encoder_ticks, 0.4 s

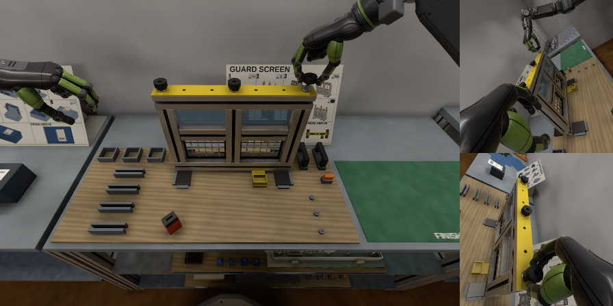R joints 93 41 -67 74 103 -82 -28, 567 -192 366, 0 0 -100, 47 88 0, 26, tips 15 27 124, 23 68 125, 6 68 125, -10 43 56, -22 42 51. L joints 112 76 -104 88 145 -68 -65, 465 322 342, 12 -33 -94, -32 88 -35, 43, tips 15 -18 125, 24 -76 125, 6 -75 125, -10 -41 66, -22 -39 60. Torso joints 459. Base. Head 0 49. Camera 102 1 626, 66 0 -75, 0 -100 0
3109,2519,1288,2885,3216,1115,1734,26,15,27,124,23,68,125,6,68,125,-10,43,56,-22,42,51,3324,2911,865,3050,3701,1272,1306,43,15,-18,125,24,-76,125,6,-75,125,-10,-41,66,-22,-39,60,459,0,0,2048,2048,2602

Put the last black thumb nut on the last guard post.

3097,2524,1288,2895,3213,1125,1733,11,16,37,122,23,63,124,6,64,123,-10,43,55,-21,41,51,3324,2911,865,3050,3701,1272,1306,43,15,-18,125,24,-76,125,6,-75,125,-10,-41,65,-21,-39,59,459,0,0,2048,2048,2601
